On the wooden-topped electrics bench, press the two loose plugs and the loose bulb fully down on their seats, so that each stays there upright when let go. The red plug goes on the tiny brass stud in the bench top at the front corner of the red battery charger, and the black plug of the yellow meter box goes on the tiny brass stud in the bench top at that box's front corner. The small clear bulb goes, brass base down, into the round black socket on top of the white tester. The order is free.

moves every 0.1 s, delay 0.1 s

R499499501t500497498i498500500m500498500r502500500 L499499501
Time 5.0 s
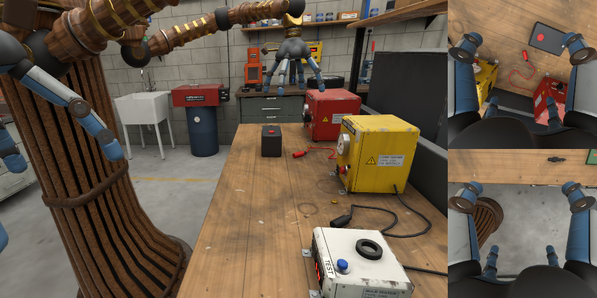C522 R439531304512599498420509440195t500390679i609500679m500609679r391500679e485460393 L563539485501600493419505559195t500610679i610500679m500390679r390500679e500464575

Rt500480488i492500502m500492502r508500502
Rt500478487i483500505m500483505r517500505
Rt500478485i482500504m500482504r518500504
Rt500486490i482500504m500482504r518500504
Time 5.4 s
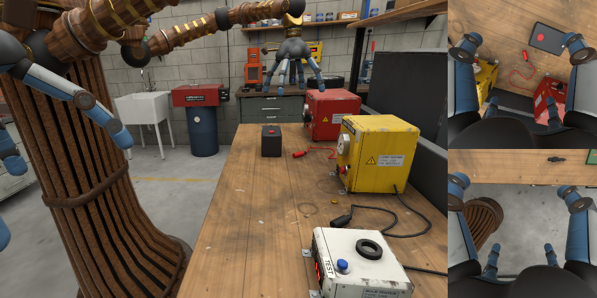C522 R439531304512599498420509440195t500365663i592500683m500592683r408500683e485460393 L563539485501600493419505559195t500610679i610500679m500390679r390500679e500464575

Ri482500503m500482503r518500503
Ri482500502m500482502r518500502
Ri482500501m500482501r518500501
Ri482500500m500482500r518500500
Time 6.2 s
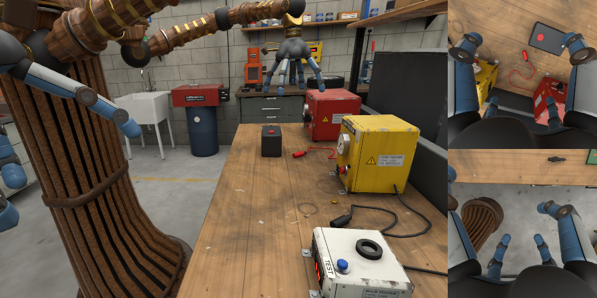C522 R439531304512599498420509440169t500360659i548500683m500548683r452500683e485460393 L563539485501600493419505559195t500610679i610500679m500390679r390500679e500464575

Ri483500496m500484496r517500496
Ri487500496m500485496r513500496
Ri492500497m500489497r508500497
R498499501
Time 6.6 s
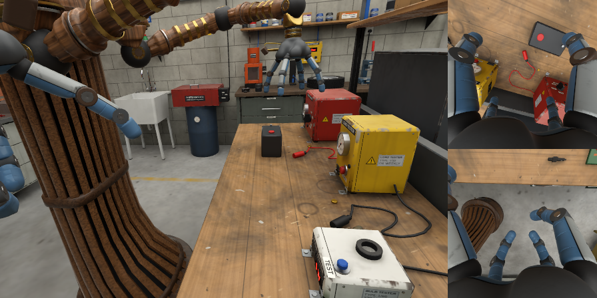C522 R439531304512599498420508440153t500360659i534500679m500533680r466500679e485460393 L563539485501600493419505559195t500610679i610500679m500390679r390500679e500464575

hold
R498499501
hold
hold
R508501504498493500500
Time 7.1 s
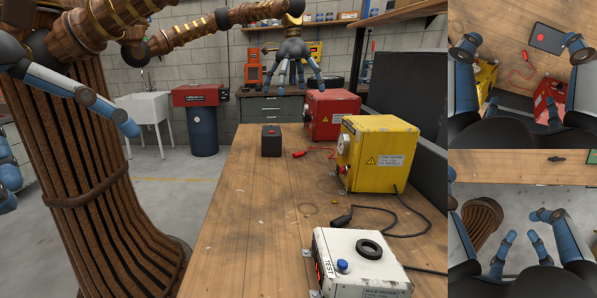C522 R439531304512599498421508439150t500360659i533500679m500530679r467500679e485460393 L563539485501600493419505559195t500610679i610500679m500390679r390500679e500464575

R518503508496484501500
R528505512495477502500
R534506514494472502500e507504537 L499500501
R538508516493468502500e506505541
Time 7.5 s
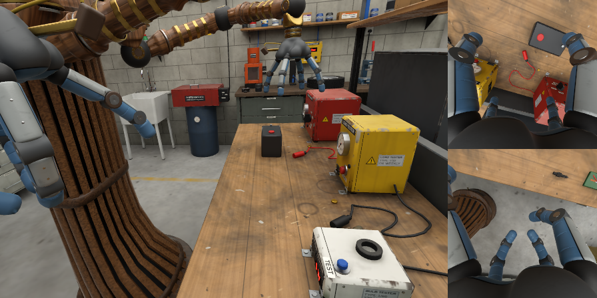C522 R450534309511599495444502417150t500360659i533500679m500530679r467500679e487462406 L563539485501600493419505559195t500610679i610500679m500390679r390500679e500464575

R540508516493467502500e505507541
R542509516493468502500e504509541
R543510517493468503500e503512541
R544511517493468504500e502514540
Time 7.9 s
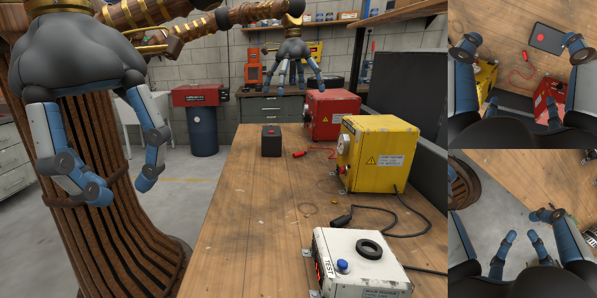C522 R471539317511599489497489401150t500360659i533500679m500530679r467500679e488465423 L563539485501600493419505559195t500610679i610500679m500390679r390500679e500463575

R544511517494468504500e501514536
R545511517494468504500e499512532
R545512518494468504500
R545512518493468505500
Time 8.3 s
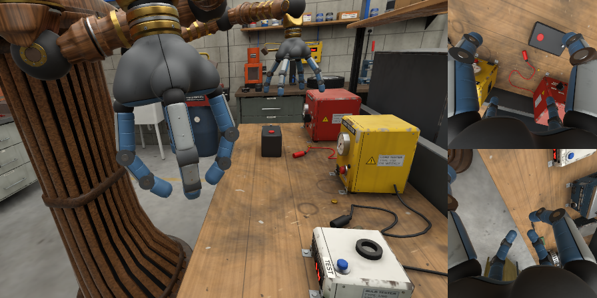C522 R488543324510598485539483410150t500360659i533500679m500530679r467500679e487470438 L563539486501600493419505559195t500610679i610500679m500390679r390500679e500464575

R546513517493468505500e498517527
R546515517494468506500e498517523
R545515517494468506500e498518520
R544515517494468506500e498520519
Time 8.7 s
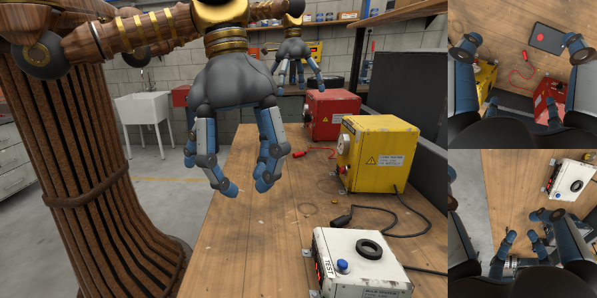C522 R511551334509597480583481447150t500360659i533500679m500530679r467500679e486477449 L563539486501600493419505559195t500610679i610500679m500390679r390500679e500464575

R544516517494468507500e498519516
R543517516494469507500e499520512
R543517516494469507500e499520510
R541518515494468508500e500521506
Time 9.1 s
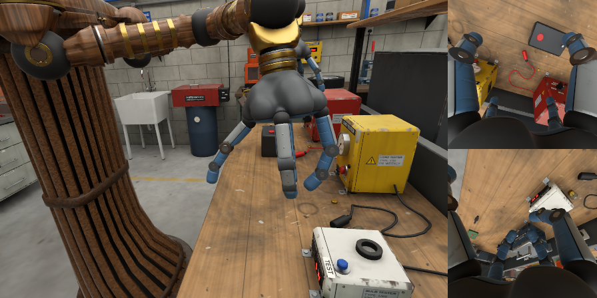C522 R528557340508597475598488487150t500360659i533500679m500530679r467500679e485485455 L563539486501600493419505559195t500610679i610500679m500390679r390500679e500463575

R540519515494468508500e500522505
R539520514494469508500e500521503
R537521514494469509500e501520499
R535521513494469509500e502521497
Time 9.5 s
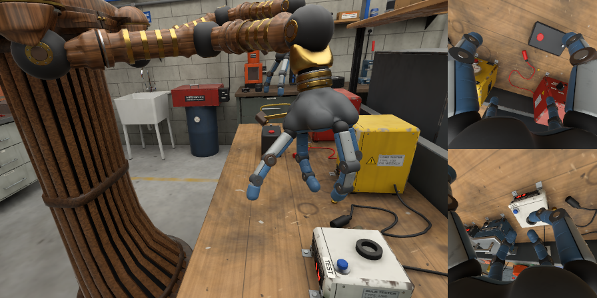C522 R548567348508595470591506541150t500360659i533500679m500530679r467500679e485494457 L563539486501600493419505559195t500610679i610500679m500390679r390500679e500464575

R533521512494469509500e502522495
R531523511494470510500e503520492
R529524510495470510500
R525524509495471510500
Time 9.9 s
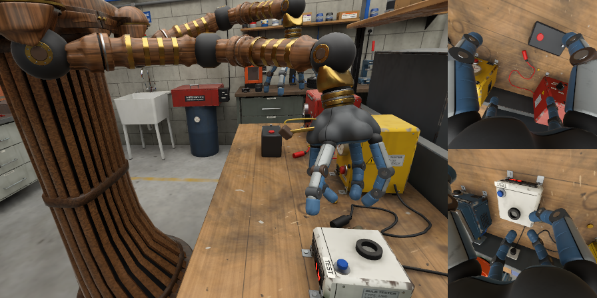C522 R562578354507593465561524576150t500360659i533500679m500530679r467500679e485502455 L563539486501600493419505559195t500610679i610500679m500390679r390500679e500464575

R521521507495473510500
R517519506496477508500
R514516504497481507500e501511490
R510512503497485505500
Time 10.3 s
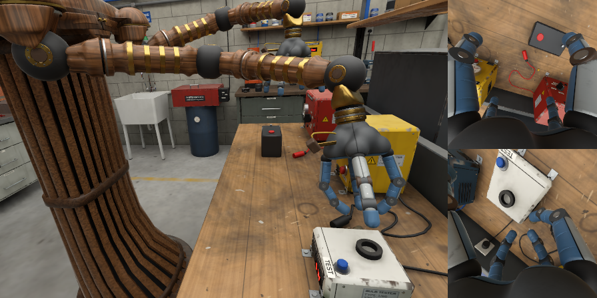C522 R569585357507592462532534588150t500360659i533500679m500530679r467500679e486509453 L563539486501600493419505559195t500610679i610500679m500390679r390500679e500463575

R507509502498489504500
R503505502499494502500
hold
hold
